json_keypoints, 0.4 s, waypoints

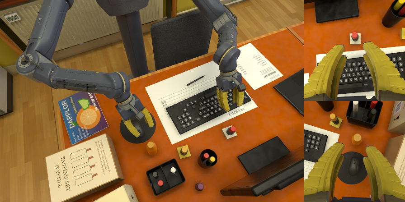R 736 -124 1001, 47 18 -87, 28 -96 -5, 48. L 756 286 962, 59 4 -81, 7 -100 0, 42. Camera 1003 -117 1754, -45 8 -89, 31 95 -7
{"right": {"points": [680.1, -145.5, 1105.3, 726.5, -91.1, 1003.1, 745.5, -156.5, 999.7]}, "left": {"points": [685.4, 281.3, 1059.1, 758.0, 255.4, 962.1, 753.8, 317.0, 962.2]}}

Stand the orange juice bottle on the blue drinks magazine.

{"right": {"points": [740.4, -129.8, 1029.0, 789.3, -81.6, 924.9, 806.7, -146.9, 924.8]}, "left": {"points": [685.3, 281.4, 1059.0, 758.0, 256.2, 962.1, 753.8, 316.5, 962.1]}}
